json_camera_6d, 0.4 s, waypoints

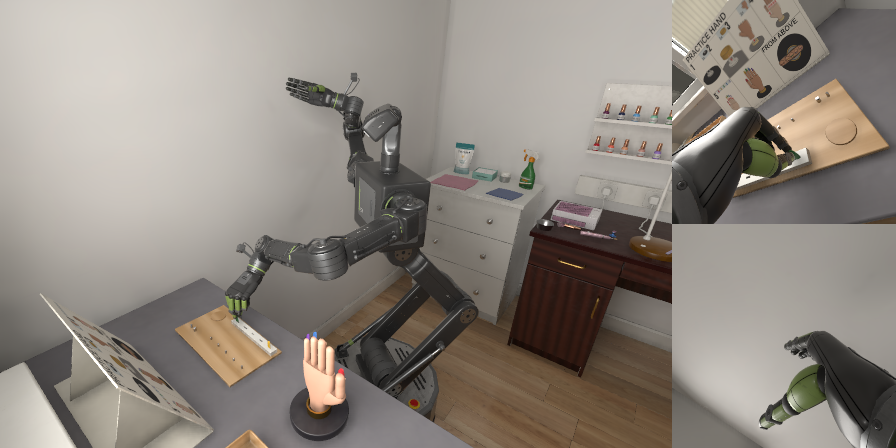R -135 -505 1373, -74 1 -67, -60 -45 66, 96, tips 15 -12 123, 21 106 124, 4 106 125, -13 107 122, -28 104 102. L -303 276 1161, -10 95 28, 56 -18 81, 0, tips 15 -40 124, 16 -53 126, 7 -44 70, -10 -40 62, -21 -39 56. Base. Camera 789, 1 -91 -42
{"right": {"position": [-0.135, -0.505, 1.373], "rotation": [0.300, -0.891, -0.342, -0.599, -0.455, 0.659], "gripper": 0.096, "thumb": [0.015, -0.012, 0.123], "index": [0.021, 0.106, 0.124], "middle": [0.004, 0.106, 0.125], "ring": [-0.013, 0.107, 0.122], "little": [-0.028, 0.104, 0.102]}, "left": {"position": [-0.303, 0.276, 1.161], "rotation": [-0.823, -0.240, 0.515, 0.560, -0.183, 0.808], "gripper": 0.000, "thumb": [0.015, -0.040, 0.124], "index": [0.016, -0.053, 0.126], "middle": [0.007, -0.044, 0.070], "ring": [-0.010, -0.040, 0.062], "little": [-0.021, -0.039, 0.056]}, "base": [0.000, 0.000, 0.000]}

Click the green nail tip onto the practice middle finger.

{"right": {"position": [-0.135, -0.505, 1.374], "rotation": [0.300, -0.890, -0.343, -0.599, -0.455, 0.658], "gripper": 0.096, "thumb": [0.015, -0.012, 0.123], "index": [0.021, 0.106, 0.124], "middle": [0.004, 0.106, 0.125], "ring": [-0.013, 0.107, 0.122], "little": [-0.028, 0.104, 0.102]}, "left": {"position": [-0.280, 0.250, 1.121], "rotation": [-0.828, -0.233, 0.510, 0.552, -0.177, 0.815], "gripper": 0.000, "thumb": [0.016, -0.050, 0.121], "index": [0.018, -0.042, 0.122], "middle": [0.007, -0.044, 0.066], "ring": [-0.010, -0.040, 0.058], "little": [-0.021, -0.040, 0.053]}, "base": [0.000, 0.000, 0.000]}
